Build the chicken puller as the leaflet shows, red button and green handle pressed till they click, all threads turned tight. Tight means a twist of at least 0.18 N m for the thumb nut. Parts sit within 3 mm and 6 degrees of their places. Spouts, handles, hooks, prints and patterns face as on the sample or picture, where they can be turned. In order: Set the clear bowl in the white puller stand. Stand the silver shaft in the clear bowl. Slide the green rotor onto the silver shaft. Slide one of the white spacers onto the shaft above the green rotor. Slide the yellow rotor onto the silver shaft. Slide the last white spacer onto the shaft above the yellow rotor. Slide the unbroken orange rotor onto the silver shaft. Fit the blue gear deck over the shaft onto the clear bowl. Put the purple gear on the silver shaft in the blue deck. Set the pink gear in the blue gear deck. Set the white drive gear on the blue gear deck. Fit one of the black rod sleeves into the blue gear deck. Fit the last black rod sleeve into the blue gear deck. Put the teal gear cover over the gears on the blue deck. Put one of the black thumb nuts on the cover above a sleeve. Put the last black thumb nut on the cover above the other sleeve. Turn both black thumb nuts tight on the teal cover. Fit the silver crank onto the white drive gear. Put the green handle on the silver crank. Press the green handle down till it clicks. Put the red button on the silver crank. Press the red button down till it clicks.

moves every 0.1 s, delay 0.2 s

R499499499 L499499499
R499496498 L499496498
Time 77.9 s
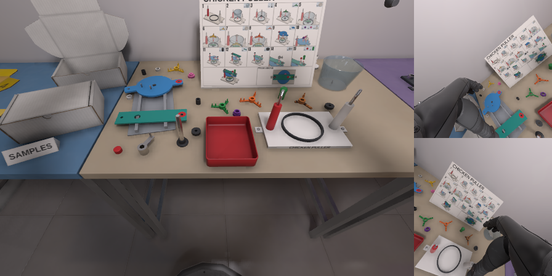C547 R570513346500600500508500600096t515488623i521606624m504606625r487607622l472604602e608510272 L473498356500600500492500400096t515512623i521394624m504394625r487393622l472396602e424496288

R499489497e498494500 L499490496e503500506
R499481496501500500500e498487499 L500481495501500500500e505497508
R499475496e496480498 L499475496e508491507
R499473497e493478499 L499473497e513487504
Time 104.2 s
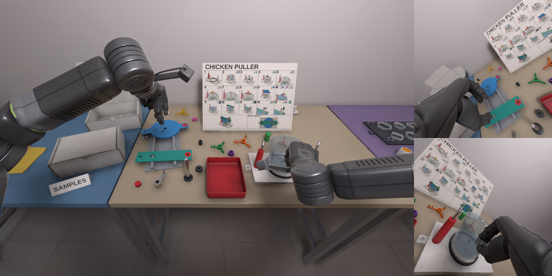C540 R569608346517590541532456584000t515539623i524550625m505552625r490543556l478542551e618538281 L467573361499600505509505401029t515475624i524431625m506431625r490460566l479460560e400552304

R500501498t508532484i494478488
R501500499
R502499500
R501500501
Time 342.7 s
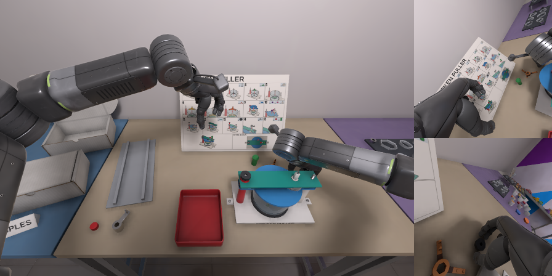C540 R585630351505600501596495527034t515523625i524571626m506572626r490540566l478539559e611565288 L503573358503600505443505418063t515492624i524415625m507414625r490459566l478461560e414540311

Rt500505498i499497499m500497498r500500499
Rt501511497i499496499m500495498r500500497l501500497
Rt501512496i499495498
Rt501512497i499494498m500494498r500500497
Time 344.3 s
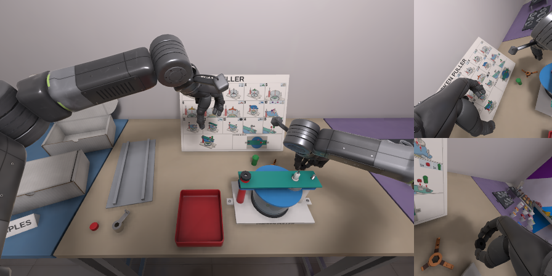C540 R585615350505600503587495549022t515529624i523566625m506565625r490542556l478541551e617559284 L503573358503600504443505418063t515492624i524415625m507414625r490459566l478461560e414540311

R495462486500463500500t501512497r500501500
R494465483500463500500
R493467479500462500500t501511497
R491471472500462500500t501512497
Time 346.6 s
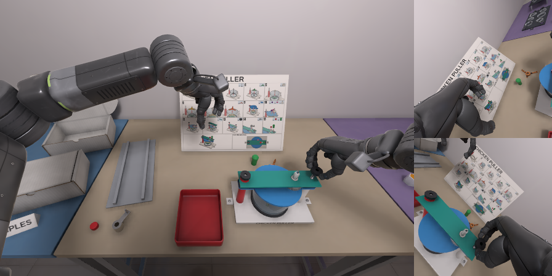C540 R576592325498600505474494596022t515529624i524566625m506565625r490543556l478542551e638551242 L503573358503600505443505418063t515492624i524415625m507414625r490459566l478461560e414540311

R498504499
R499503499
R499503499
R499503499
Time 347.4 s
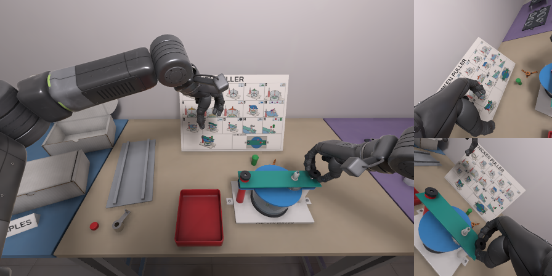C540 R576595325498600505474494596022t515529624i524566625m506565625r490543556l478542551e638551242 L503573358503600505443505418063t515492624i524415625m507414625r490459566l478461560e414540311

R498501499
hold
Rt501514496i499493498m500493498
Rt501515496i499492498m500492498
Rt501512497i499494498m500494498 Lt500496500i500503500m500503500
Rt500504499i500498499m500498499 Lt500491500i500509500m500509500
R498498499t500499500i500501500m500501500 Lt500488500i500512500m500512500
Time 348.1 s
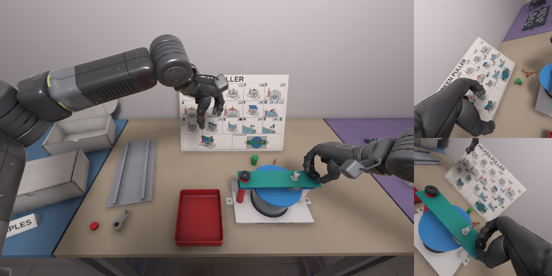C540 R576597325498600505474494596022t515529624i524566625m506565625r490543556l478542551e638552242 L503573358503600505443505418063t515492624i524415625m507414625r490459566l478461560e413540311

Rt500499500i500502500m500501500 Lt500493500i500503500m500503499l501500499
Rt500498500i500502500m500502500 Lt500501500i500501500m500501500l501500500
Rt500498500i500502500m500503500 Lt500498500i500503500m500503500
R499498499500499500500i500502500 L500499498t500492499i499506499m499506499r500500499l500500499
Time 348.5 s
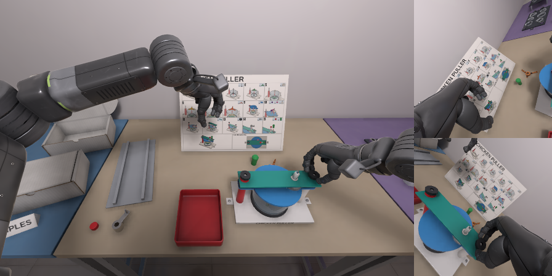C540 R575596325498600505474495596025t514527624i524567625m506566625r490543556l478542551e638552242 L503573358503600504443505418042t515482624i524424625m507424625r490459566l478461560e413540311

R499498500500495500500i500501500 L503499494t500499500i500501500m500502500r500501500l500499500
R500498501500491500500t501498500m500501500r500499504l500499501 L507499488500499500500t500497500i500502500m500502500l500499500
R500499500500493500500l501498505 L517505475500496500500t501489498i500506499m500506499r500500498l500500499
Rr500499503l501498505 L526512463500493500500t500497500i500501500m500501500r500499500l500501500
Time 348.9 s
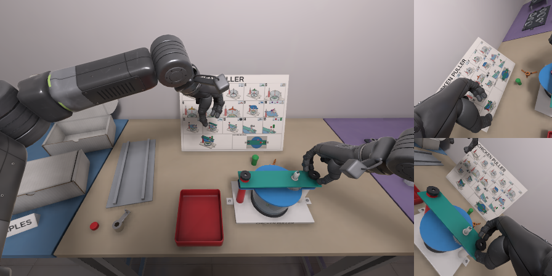C540 R575596325498600505471495596029t514526624i524570625m506569625r490543556l478542551e638552242 L504573357503600504443505418036t515478624i523427625m506427625r490460565l479461559e414540311

Rr500500502 L531517456500490500500t500503501m500498501r500500501
Ri500501500r500500502 L532519455500489500500t499507501
Rl500500502 L533522453500489500500e543498510
Rr500500502 L531524456500489500500e545501509
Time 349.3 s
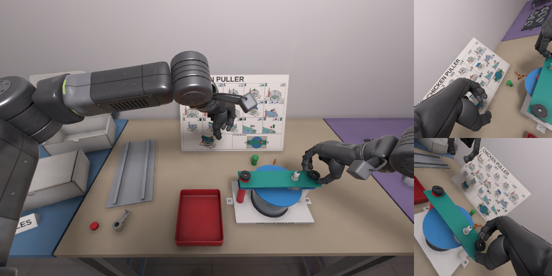C540 R576596325498600505465495594031t515524624i524570625m506570625r490542561l479539556e638552242 L515578342502600505453505412034t515476624i524428625m506428625r490460566l479461559e425539315

Rr500500502l500500502 L523526466500492499500e538506506
Rr500500502l500500502 L514527479500495499500
Rr500500502 L505524490
L501517496
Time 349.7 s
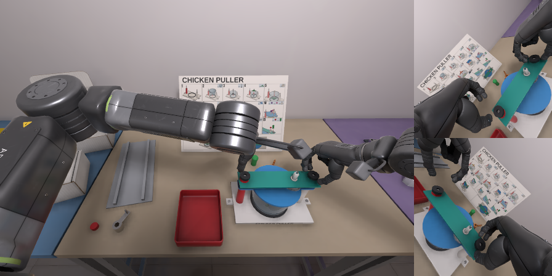C540 R575597325498600505465494594031t515524624i524570625m506570625r490542563l478539557e638552242 L526588327502600505464505407037t515479624i524428625m506427626r490460566l479461559e438540318

Rr500499501l501500501 L499509499
Rr500499501 L499504500
hold
Rr500499501 L499500499
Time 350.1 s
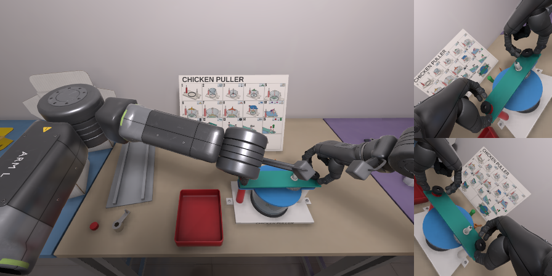C540 R575596325498600505465495594031t515524624i524570625m506570625r490541565l478539559e638552242 L528596324502600505466505406037t515479624i524428625m506427626r490460566l479461559e441544318

hold
hold
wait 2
L498499500
L497499500
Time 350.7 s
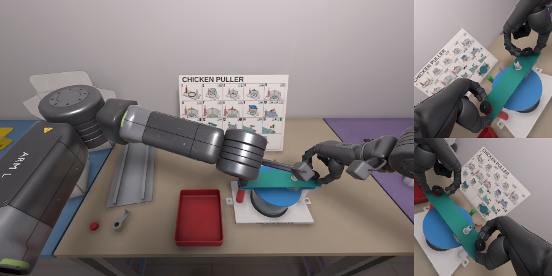C540 R575596325498600505465495594031t515524624i524570625m506570625r490540566l479539560e638552242 L528597324502600505466505406037t515479624i524428625m506427626r490460566l479461559e441545318

hold
hold
hold
R498499502500500499500 L500498502t500498500i500502500m500503499
R496499504 L499498506t500493499m500504499r500500499
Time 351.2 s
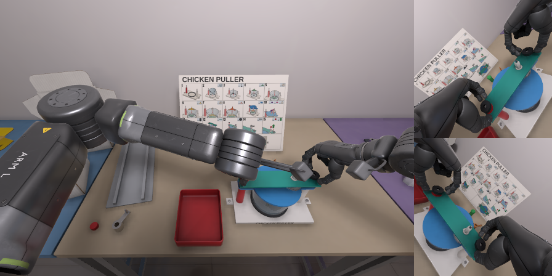C540 R575596325498600505465495594031t515524624i524570625m506570625r490540566l479539560e638552242 L528597325502600505466505406037t515479624i524428625m506427626r490460566l479461559e441545318

R489499505 L495499510t500498500i500501500m500502500r500499500
R484499504 L490500513t500494499i500502500m500502499
R483499509e496496518 L492499518t500483497i499506499m500506498r500500498l501499498
R487499515t501504500 L498500520t501474494i499510498m500510497r500500497
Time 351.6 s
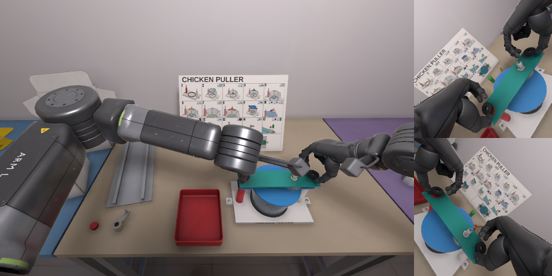C540 R573596327499600505465495594035t514520624i524570625m506570625r490540566l479539560e637552245 L527596327502600505466505406036t516480625i524429625m506430625r490460566l479461559e440545319

R496499519t501505500 L508500517t503476494i499507498m500507498l501499497
R506500518t500506500 L516500511t503505501i501495501m500494502r500500502l500500502
R514500512t498506500 L518500501t500517504r500500502l500500502e517498501
R518499505t494503500 L516499493r500500502e518495500
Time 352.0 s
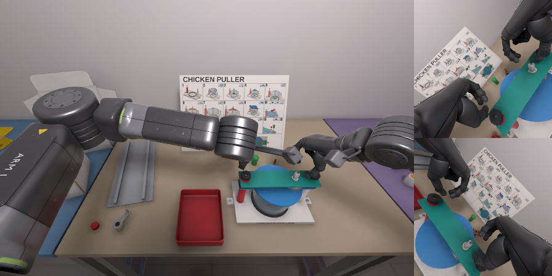C540 R570596332498600505465495594034t519521625i524570625m506570625r490540566l479539560e636551252 L528596334502600505466505406005t516458620i523438623m506439622r490460563l479460557e439546318

R518499496t493499500 L510499485l500500501e513498500
R515499488t493495500 L504499480t501508501e508499500
R508500481t495493500 L494500479t501510501
R499500479t498490501 L486499483t499512502
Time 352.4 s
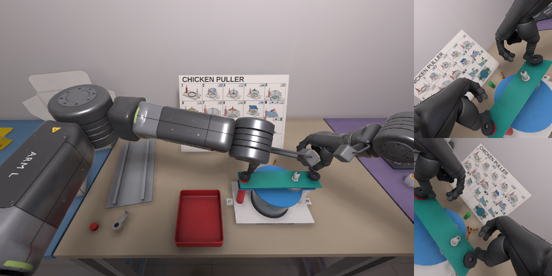C540 R576596334498600505466495594024t515532623i524570625m506570625r490540566l479539560e636551249 L534596331502600505466505406024t515469623i524430625m506430625r490460566l479461559e445545318

R490500482t500490501 L480499492t497511502
R483499488t503491501 L478500500t496508501
R480500496t506495501 L481500509t495504500
R481500505t506498501 L488500515t496500500
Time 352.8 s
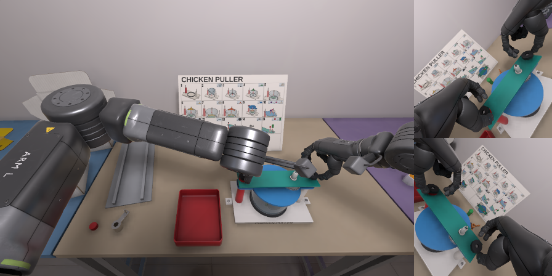C540 R575596328498600505465495594033t509522624i524570625m506570625r490540566l479539560e637551244 L529596326502600505466506406035t518480625i524430625m506430625r490460566l479461560e442545319

R486500512t506502501 L499499517t500496500
R494499516t505505500 L507499516t501495499
R503499516t503508500 L513499511t502493499
R511500514t500509499 L517499505t505491499
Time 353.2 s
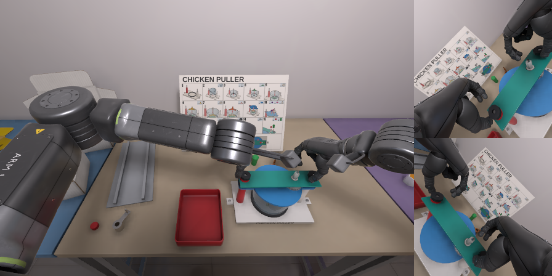C540 R569597330499600505465495594040t516515625i524570625m506570625r490540566l479539560e636551250 L526597332502600505466505406039t512484625i524430625m506430625r490460566l479461560e438545318

R517500509t496508499 L519499495t507491499
R520500501t492506499 L517499486t509495500e519497500
R519500491t491501500 L510500480t509500501e511496500
R513500482t492496501 L500500477t507505502
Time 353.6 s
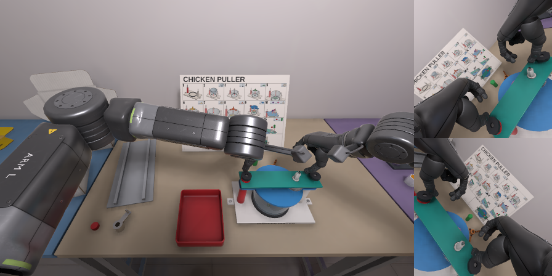C540 R574596335498600505465495594027t522528624i524570625m506570625r490540566l479539560e636551251 L532597333502600505466505406025t511470622i524430625m506430625r490460566l479461560e444546318

R503500479t494491502 L490500481t503507502
R492499480t498488502 L483499488t499508501
R484499486t501489501 L479499499t496504500
R480500493t505492501 L481499507t494504500
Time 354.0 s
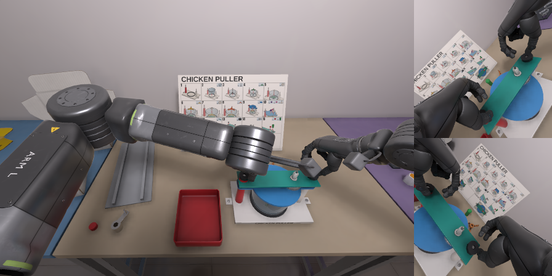C540 R577597329498600505466494594026t510529623i524570625m506570625r490540566l479539560e636551245 L531597326502600505466505406028t521473624i524430625m506430625r490460566l479461560e444545318

R480500502t507496501 L486500514t492502500
R483500509t507500501e496496517 L493500519t492498500
R491500515t506504500 L503500519t494495499
R499499518t505507500 L511499516t497494499
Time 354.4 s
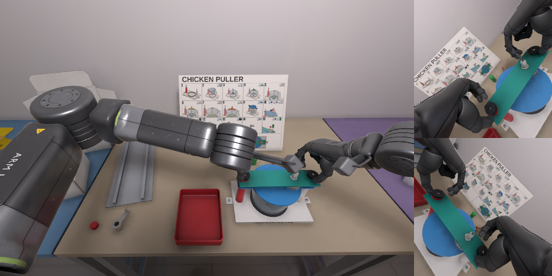C540 R571597328499600505465495594040t512516625i524570625m506570625r490540566l479539560e637552248 L525597329502600505466505406037t516482625i524430625m506430625r490460566l479461560e438545319

R508500516t502509499 L517500507t500493499
R515499512t498510499 L519499499t503493500
R520500503t493508499 L516499490t507494500
R520500494 L512500482t509498501e513496500
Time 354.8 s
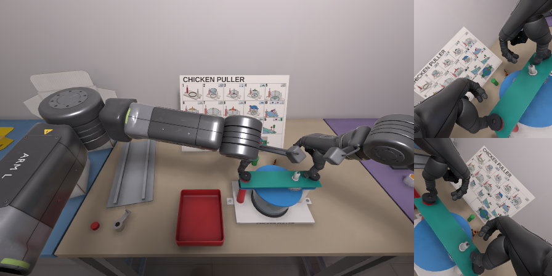C540 R571597334498600504465495594034t525521625i524570625m506570625r490540566l479539560e636551253 L530597334502600505466505406032t506477623i524430625m506430625r490460566l479461560e441546318

R515500484t491497500 L504501477t509503501
R508500478t493493501 L495501477t508509502
R497500477t496489502 L485500482t504513503
R488499480t499489502 L478499489t500513503
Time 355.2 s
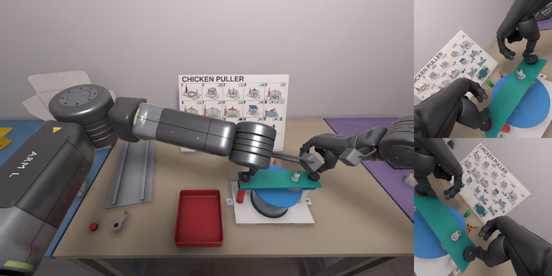C540 R577597331498600505466495594022t514533622i524570625m506570625r490540566l479539560e636551246 L533597328502600505466505406020t517465622i524430625m506430625r490460566l479461560e445545318

R489499487t502491501 L483499495t498509501
R495500494t504495501 L492500498t497504500
R500500498t503500500 Lt497499499
Rt502503500 Lt497497499
